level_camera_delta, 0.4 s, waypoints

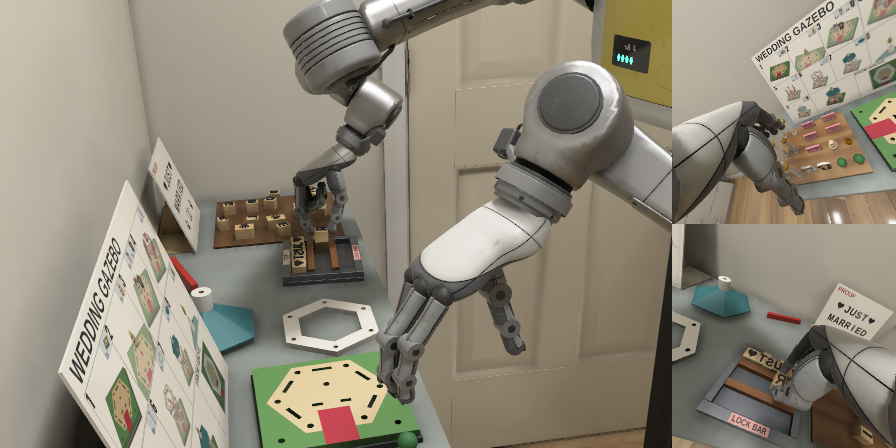R -54 530 1227, 0 98 -18, -100 0 -2, 10, tips 16 32 134, 17 67 135, 7 49 68, -11 46 60. L 85 379 574, 0 100 0, 91 0 41, 104, tips 9 10 133, 25 -112 135, 6 -113 135, -11 -113 131. Base. Camera 596, -2 39 92, 100 5 0

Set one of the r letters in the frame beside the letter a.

R499515501501500500490t499511497i502489497m500500500r500500500 L500500500 B500500500
